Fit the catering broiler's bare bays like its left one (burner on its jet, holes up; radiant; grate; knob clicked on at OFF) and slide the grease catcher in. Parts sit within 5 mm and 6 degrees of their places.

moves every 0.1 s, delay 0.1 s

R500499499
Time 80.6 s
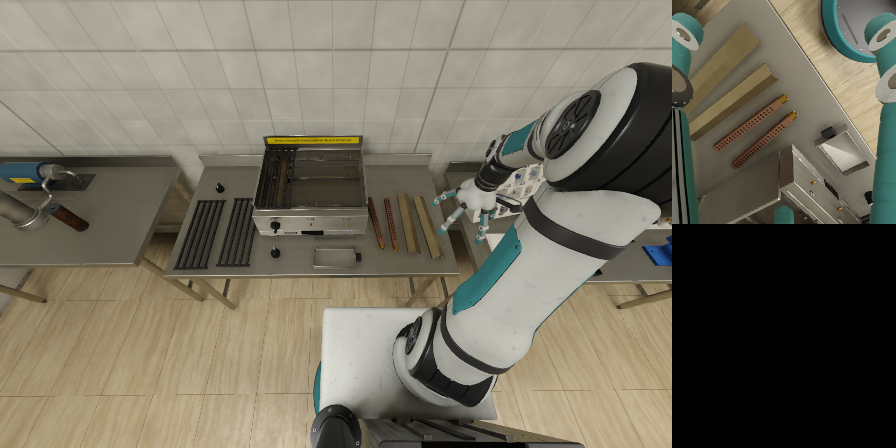C557 R598660363500600500400500499158t500410647i585472647m553573647r447573647l415472647e564533292

Ri502499499l498499499
Ri510497495l490497495
Ri519494489l481494489
Ri518494489l482494489
Ri516495489l484495489
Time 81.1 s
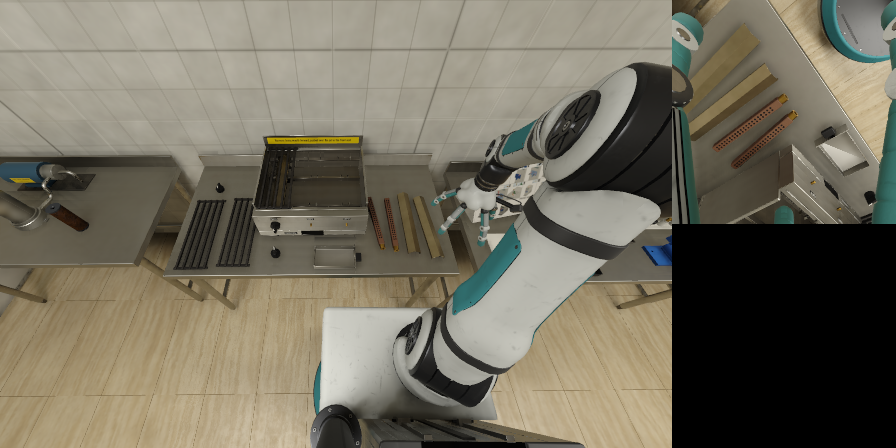C557 R598660363500600500400500499158t500410647i601467638m553573647r447573647l399467638e564533292

Ri512496491l488496491
hold
hold
hold
B503502500
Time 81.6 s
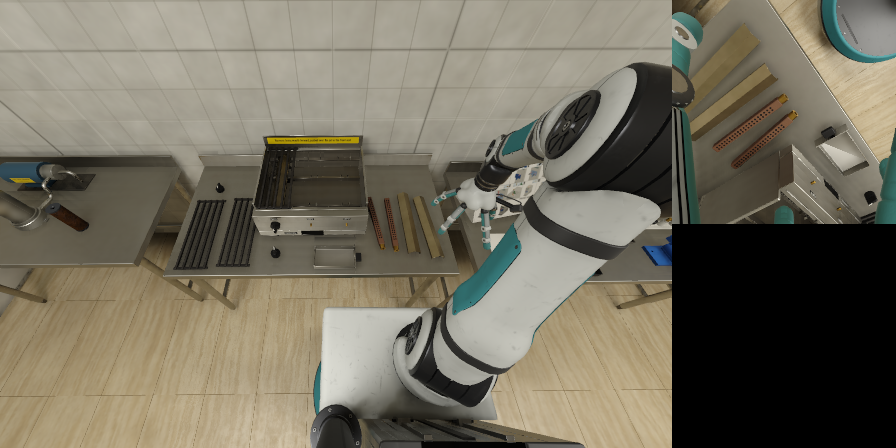C557 R598660363500600500400500499158t500410647i613463629m553573647r447573647l387463629e564533292

B510508501
B520516502
B530523502
B538529502
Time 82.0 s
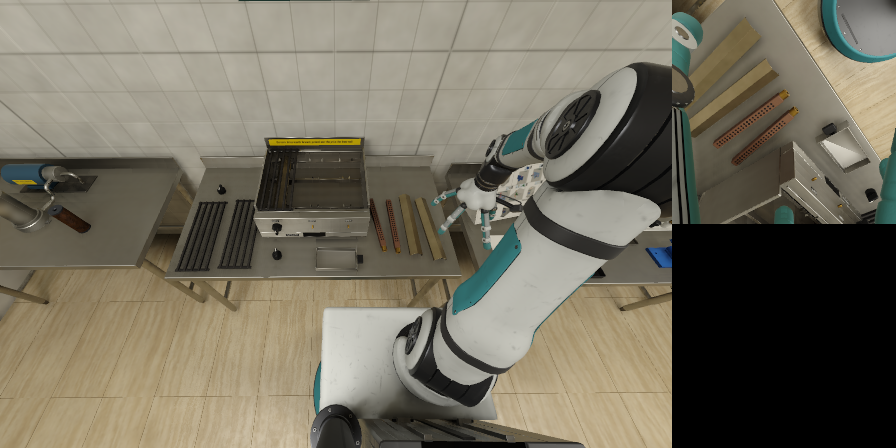C557 R598660364500600500400500499158t500410647i613463629m553573647r447573647l387463629e561533296

B543533503
B545536503
B545535503
B543533503
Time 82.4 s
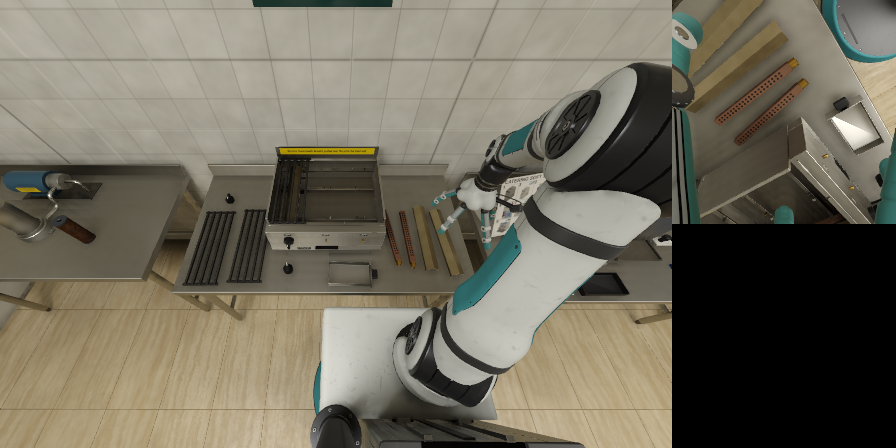C557 R598660363500600500400500499158t500410647i613463629m553573647r447573647l387463629e562533295

B538530503
B531525503
B523518502
B513510501
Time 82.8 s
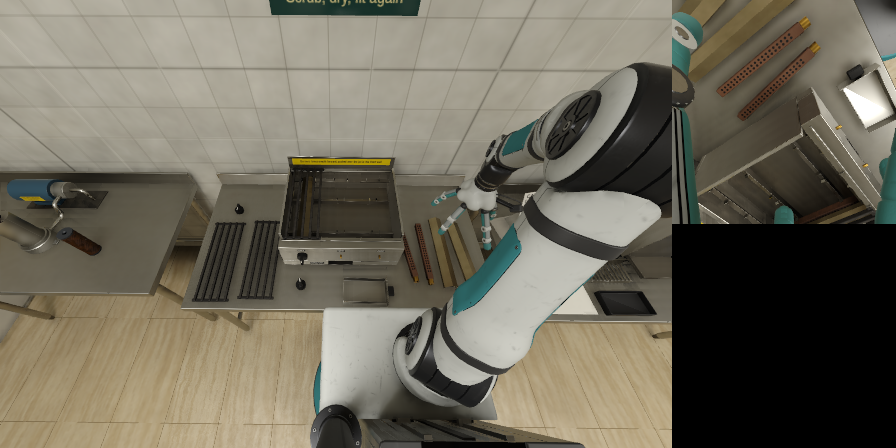C557 R599660363500600500400500499158t500410647i613463629m553573647r447573647l387463629e564533292

hold
hold
hold
hold
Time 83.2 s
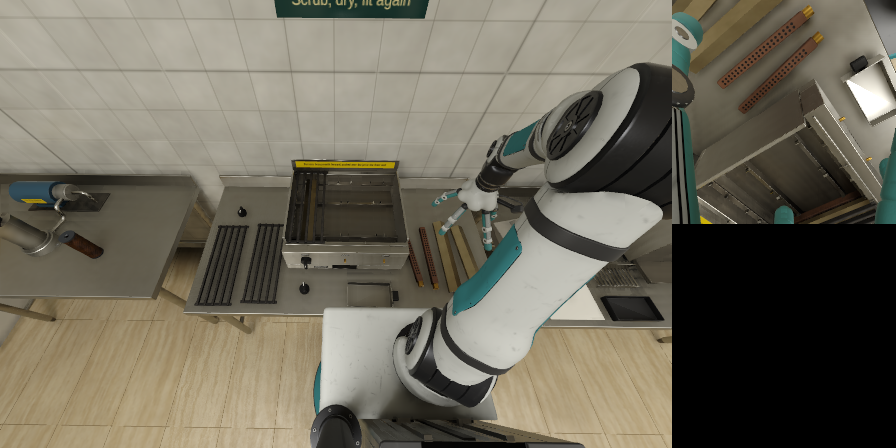C557 R599660363500600500400500499158t500410647i613463629m553573647r447573647l387463629e564533292

hold
hold
hold
hold
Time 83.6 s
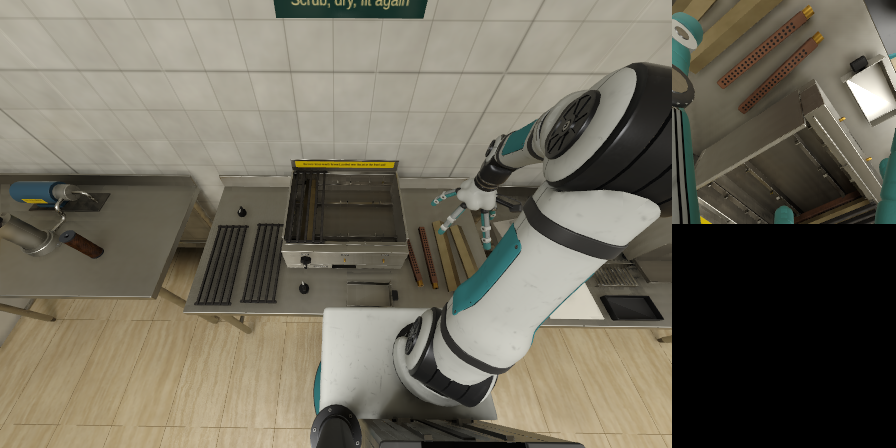C557 R598660363500600500400500499158t500410647i613463629m553573647r447573647l387463629e564533292

R502511507500499500500t500501500m499499500r501499500
R504526517t500505500m497496500r503496500
R506540527500498500500t500508500m496494500r504494500
R507549532501497500500t500510500m495492500r505492500
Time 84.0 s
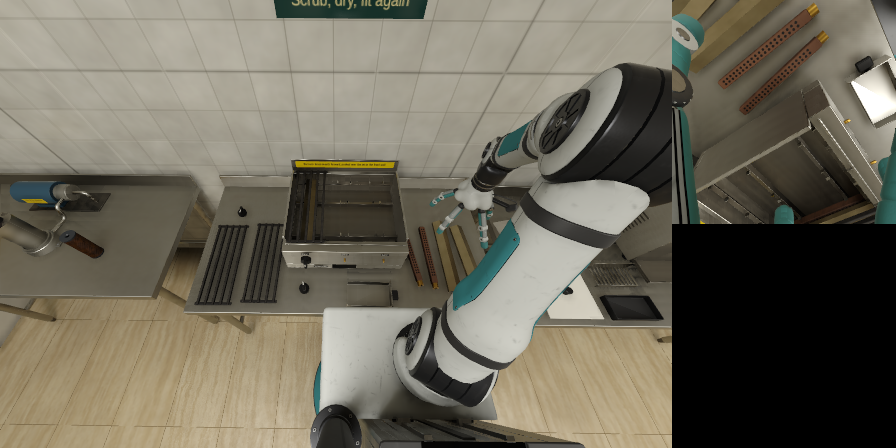C557 R599668369500600499400500498157t500413647i613463629m551570647r449570647l387463629e568539304

R504556530501497500500t500510500m494492500r506492500
R501559526501497500500t500508500m494492500r506492500
R499561519501497500500t500506500m494492500r506492500
R496563513501497499500t500505500m498497500r502497500
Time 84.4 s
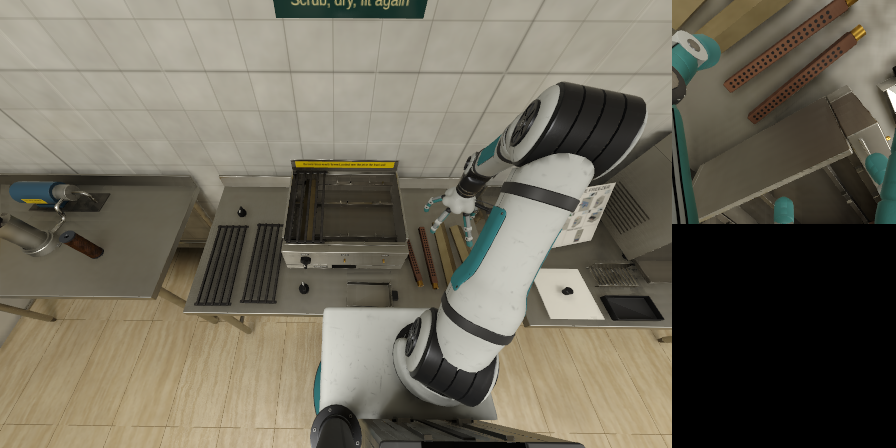C557 R601693381500600499400499493133t500426647i613463629m544560647r456560647l387463629e575555322

R492564506501497499500t500505500m498497500r502497500
R489564500501497500500t500500501m497496500r503496500
R487562493501497500500t500515501i498501502m488484500r512484500l502501502
R486558489501497500500t500499500i500500499m500499500r501500500l500500499
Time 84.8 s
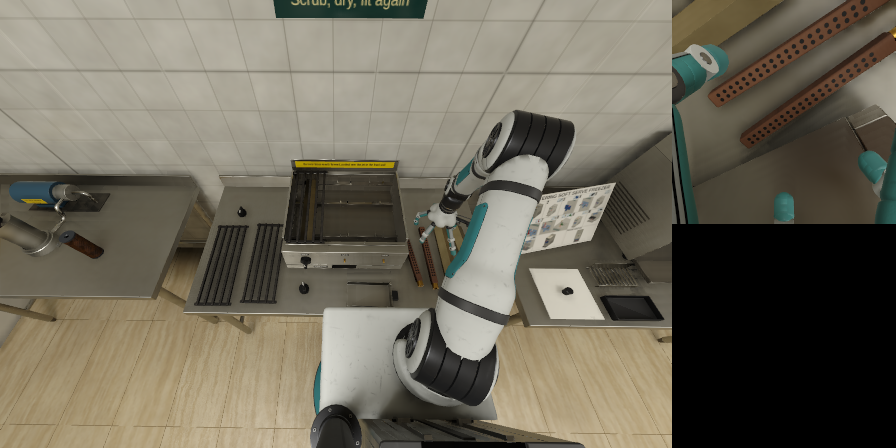C557 R597722383500600499401500488121t500430648i613463629m540555647r460555647l387463629e578574335

R487544488501497500500t500500499i500500499r498503500l500500499
R490529490i501500499m505507499r495507499l499500499
R495514494t500499499
hold
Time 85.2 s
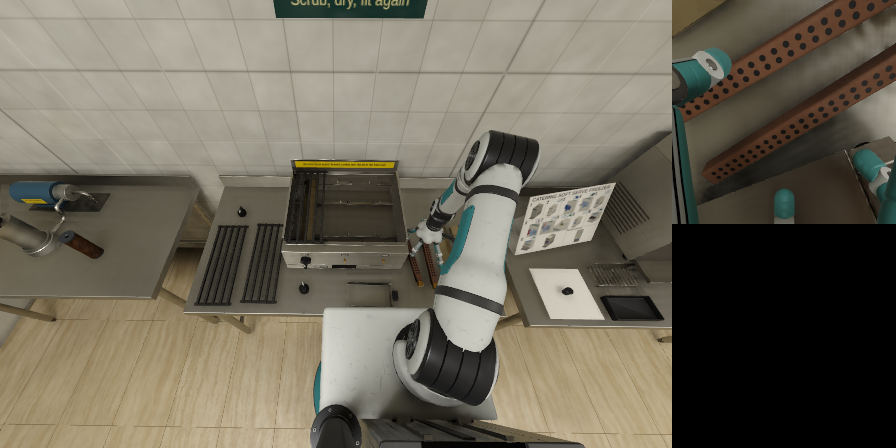C557 R592739379500600500401500485119t500432647i613463629m540554647r461554647l387463629e578584340

hold
hold
hold
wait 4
R500508498
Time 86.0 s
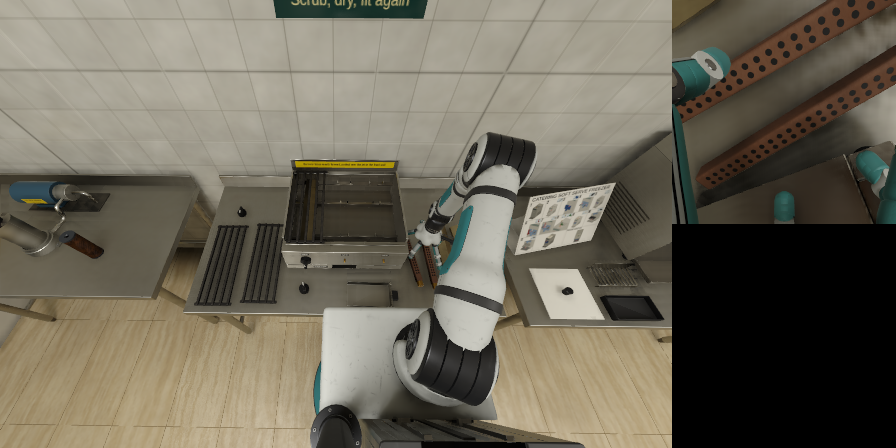C557 R592740379500600500401500485120t500432647i613464629m540555646r460555646l387464629e578584340

R499517498
R499520498500499500500
R500518499
R500517499
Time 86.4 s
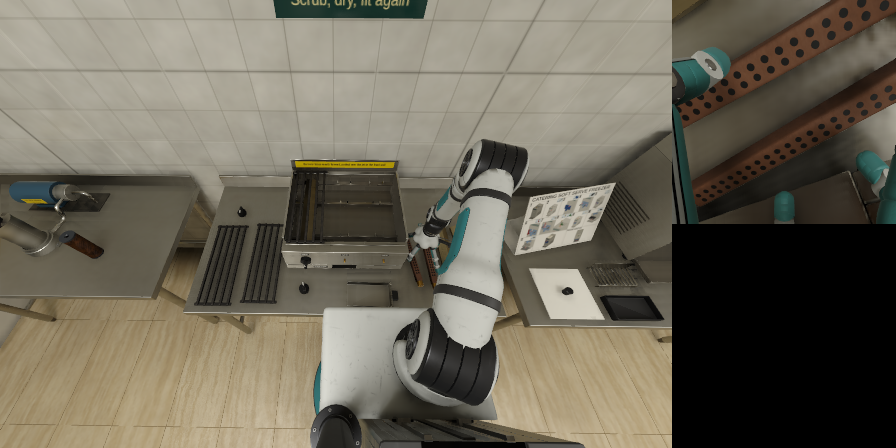C557 R592748379500600500401500484120t500432647i613464629m540555646r460555646l387464629e579591342

R500516499
R500515499
R500513498t500504500m499498500r501498500
R500508499t500503500m497495500r503495500
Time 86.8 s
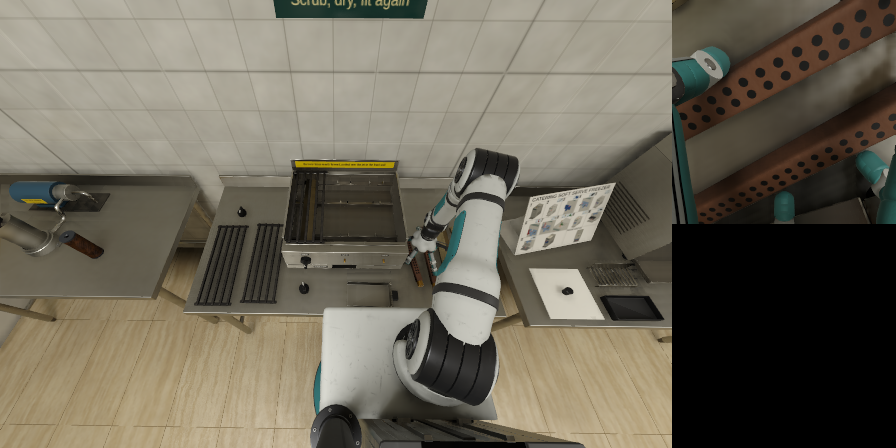C557 R592755379500600500401500484120t500432647i613464629m540555646r460555646l387464629e579597343

R500503499t500502500m495493500r505493500
Rt500500501m493491500r506491500
Rt500499500i499500501m493491500r507491500
R500500499501500500500m500500501r507490500
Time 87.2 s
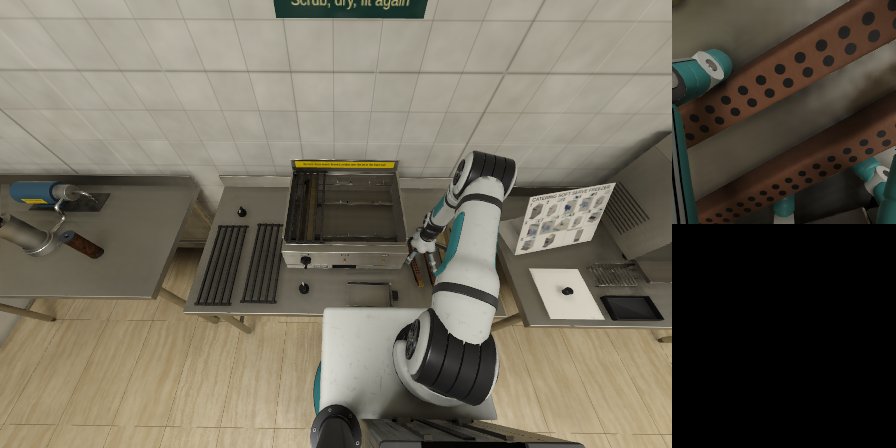C557 R592755379500600499401500484106t500433647i614463628m534547646r466547646l387464629e579598344

Rt500506500i498500502m498497500r502497500
Rt500521499i494502505m491488498r508489498l504501504
Rt500537493m482475493r515478493l506502505
Rt500545487i494501505m479470489r521470488
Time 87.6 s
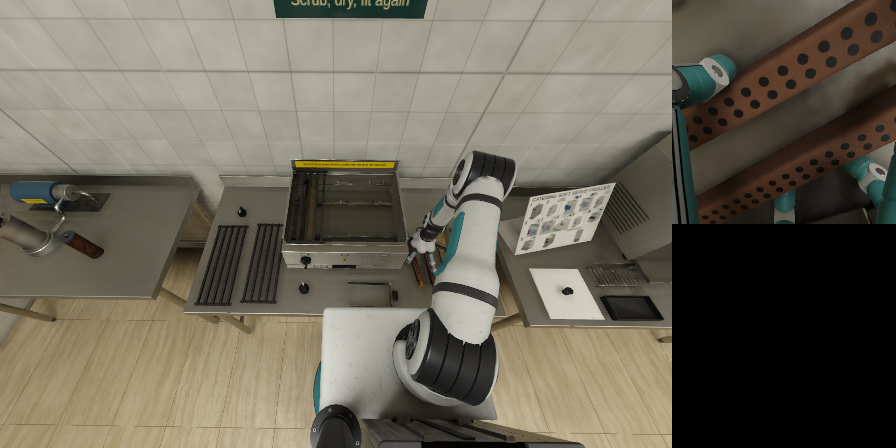C557 R592755379501600500401501484081t500443647i613465629m526536645r474536645l388466631e579598344

Ri494501505m486479492r515478491l507499505
Rt500540481i494501505m484474488r516478489
Ri494502505m487472488l507499505
Rt500534482i494502505m489472487r514480489l507500505
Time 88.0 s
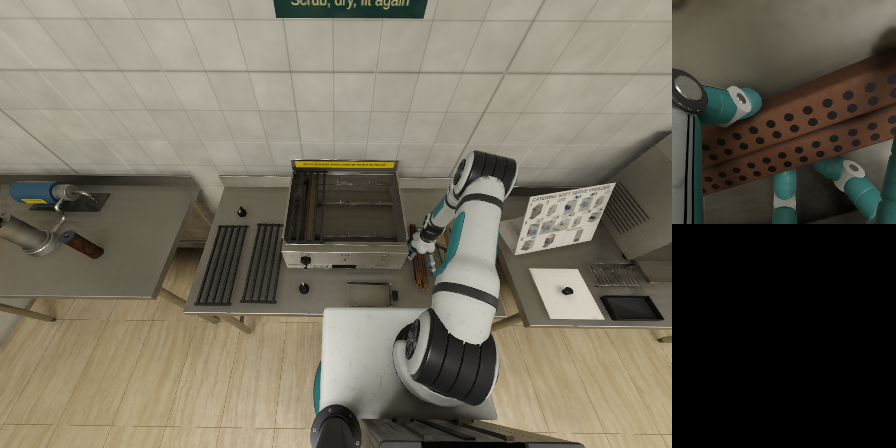C557 R592756379500600502401501484046t500461644i605466635m511526642r486521641l387466630e579598344

Rt500535482i494502504m493473488r513479488
Rt500536481i494502504m495474488
R499500499i494502504m496474488l507500505
Ri493502504r511479487
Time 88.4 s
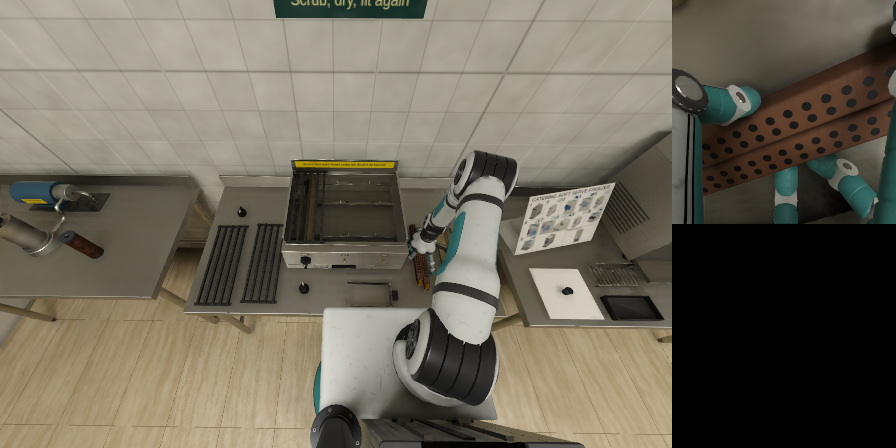C557 R592755379500600502401500485045t500460644i598468640m512524643r488520641l388466630e579597344

Ri493502504m496474488
Rr509478486
Ri496501502m496474487
Rt500537480m497474488l507500505
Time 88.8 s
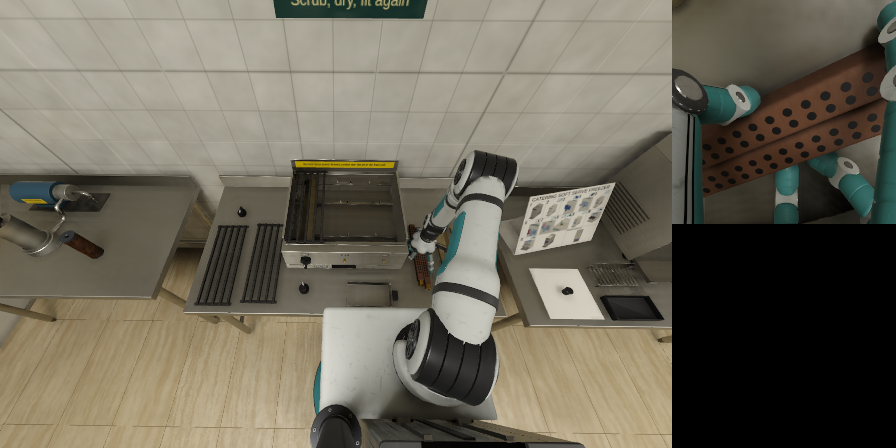C557 R592755379500600502401500485044t500460644i592470644m513524643r488520641l389466630e579597344

Ri497501501
Ri497502501m497474488r508477486
Rm498474488
hold
Rt500538480m499473489r507477486
Rm500473489
hold
Rt500538479r507476485
Rm501473489r506476485
hold
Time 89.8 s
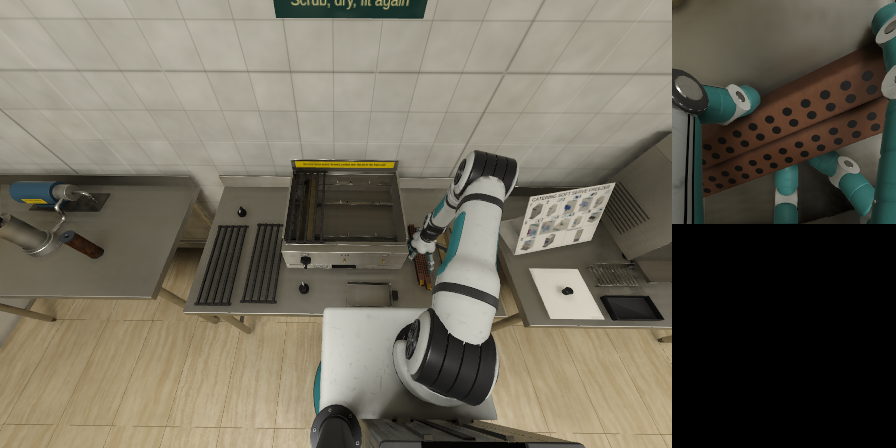C557 R592755379500600502401500484044t500460645i590469644m513523644r488520641l389466631e579597344

Rm502473489
Rr506476485
Rt500538480m503473489
Rr505476485
Rm504473490
hold
Rt500538480i499502501m505473490r505475485
Rr504475485
Rm506473490
Rt500538480
Rm507473490
hold
Rt500537480r503475484
hold
hold
Rr503475484
Rm507474491r503474484
Rm508474491
hold
hold
Rr502474483
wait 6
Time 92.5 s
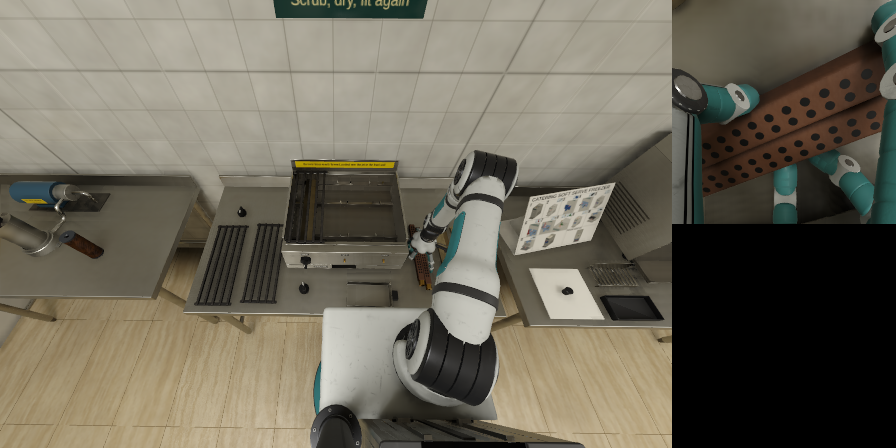C557 R592755379500600502401501485045t500459645i590468644m514523644r487519641l389466631e579597344

Rt500537481
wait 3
Rt500538480
hold
Rt500536482m506476492r504475484l505500503
Rt500519494i499501500m503488497r504488494l503500502
R499500499t500499500i500500501m500499500r500499500l500500501
R499499499i501500500m501500500r499500500l500500501
R500499499i500501500m501501500r499500500
Rt500501500i501501499r499501500
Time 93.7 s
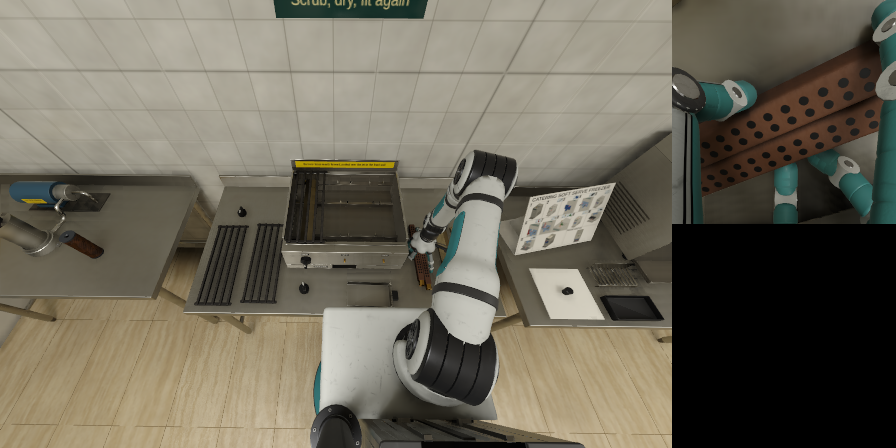C557 R592755379500600501401500484049t500456645i590468644m514525644r487521642l388465630e579597344

Rt500500499i500501500m502501500r499501500l502501501
R500493500t500496500i503500499m505504501r495505501l501500501
R500485500t500490500i510499495m513513501r488514503l500499500
R500476499t500486501i515498491m515516502r486518504
R500469498t500487501i514497491m513516501r486518503
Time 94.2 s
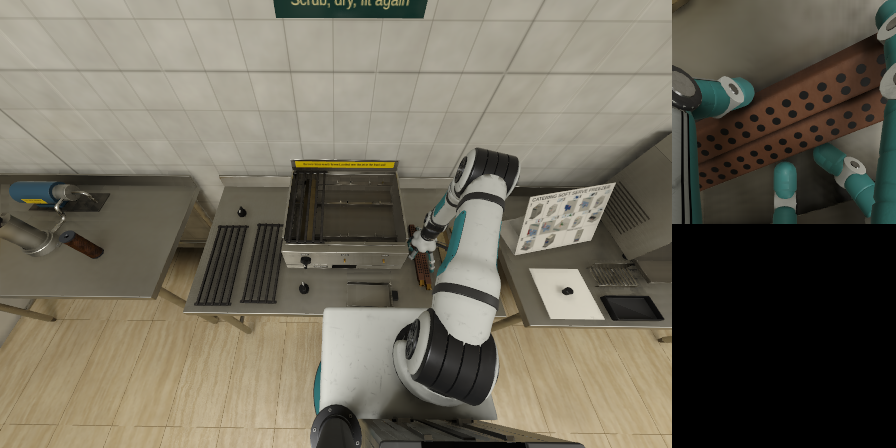C557 R592751379500600501401500484068t500449646i597467641m522532645r479529644l388465630e579592342

R500470499t500488501i512497491m510513501r489515502l500499499
R500477500t500489500i508498493m508511500r490513501
R500486500t500489500m507510500r492511500l499499499
Rt500491500i503499497m506508500r493509500
